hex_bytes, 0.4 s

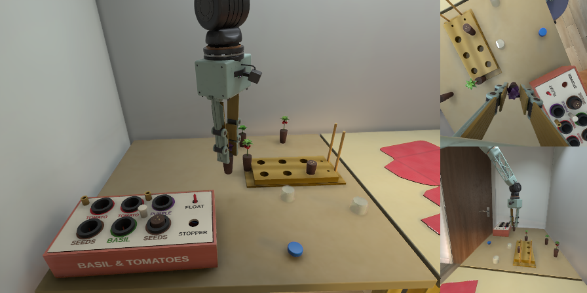R 9 327 571, 1 100 0, -54 1 -84, 34. Base. Camera 487, -2 48 88, 100 4 0

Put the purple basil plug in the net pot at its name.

5D5C1D7588007FA4CED2C800800800
